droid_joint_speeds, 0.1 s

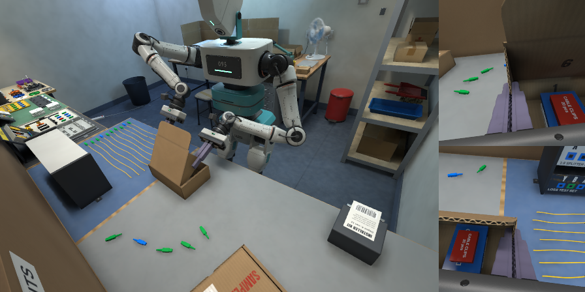R joints 117 19 -128 121 -130 68 122, 526 -96 150, 71 -5 -70, -10 -100 -3, 2. L joints 20 29 -56 124 -29 -74 66, 530 113 121, 95 -1 -32, 1 -100 4, 2. Torso joints 360. Base. Camera 900 610 660, -58 -54 -60, -62 78 -11

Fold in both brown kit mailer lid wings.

[-0.13, -0.08, -0.14, 0.18, -0.51, 0.27, 0.31, 1.00, -0.18, 0.12, -0.10, -0.12, -0.54, 0.35, 0.34, 1.00, 0.001, 0.000, 0.000, 0.00]
